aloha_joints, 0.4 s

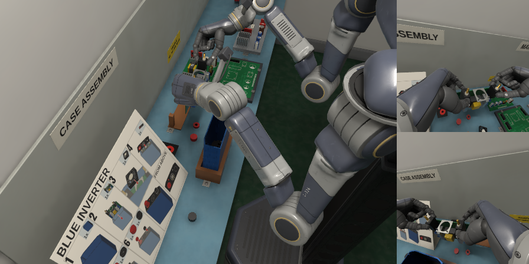R joints -6 7 28 115 46 -86 9, 456 -143 294, 8 73 -68, 100 -6 5, 11, tips 15 29 124, 16 64 125, 7 45 63, -10 42 56, -22 42 51. L joints 37 14 -64 115 21 -62 52, 456 -32 295, 7 -73 -68, -100 -5 -4, 11, tips 15 -28 124, 15 -64 126, 7 -45 63, -11 -42 56, -22 -42 51. Torso joints 688. Base. Camera 253 622 950, 16 -59 -79, -96 -29 2
[0.654, 0.241, -1.116, 1.999, 0.366, -1.074, 0.902, 0.11, 0.015, -0.028, 0.124, 0.015, -0.064, 0.126, 0.007, -0.045, 0.063, -0.011, -0.042, 0.056, -0.022, -0.042, 0.051, -0.112, 0.121, 0.482, 2.004, 0.801, -1.495, 0.150, 0.11, 0.015, 0.029, 0.124, 0.016, 0.064, 0.125, 0.007, 0.045, 0.063, -0.010, 0.042, 0.056, -0.022, 0.042, 0.051, 0.688, 0.000, 0.000, 0.000]

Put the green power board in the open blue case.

[0.930, -0.081, -1.024, 2.314, 0.478, -1.397, 0.520, 0.00, 0.016, -0.046, 0.119, 0.018, -0.045, 0.120, 0.007, -0.045, 0.063, -0.011, -0.043, 0.056, -0.022, -0.042, 0.051, -0.244, -0.061, 0.362, 2.315, 0.697, -1.440, 0.432, 0.00, 0.018, 0.047, 0.119, 0.017, 0.047, 0.120, 0.007, 0.045, 0.063, -0.011, 0.042, 0.056, -0.022, 0.042, 0.051, 0.688, 0.000, 0.000, 0.000]
